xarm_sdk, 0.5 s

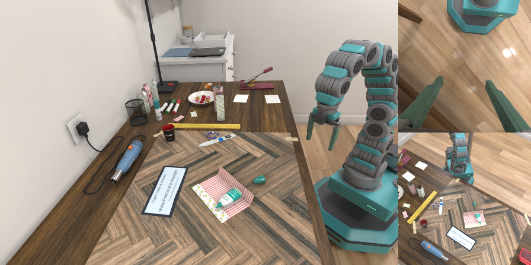R 390 -67 719, 0 0 -100, 0 100 0, 80. Camera 1152 317 1288, -44 -72 -54, -82 57 -9
arm.set_servo_cartesian([390.1, -67.1, 719.4, -180.0, 0.0, -180.0])
arm.set_gripper_position(850)

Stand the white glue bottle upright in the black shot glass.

arm.set_servo_cartesian([389.6, -67.2, 736.7, -180.0, 0.0, -180.0])
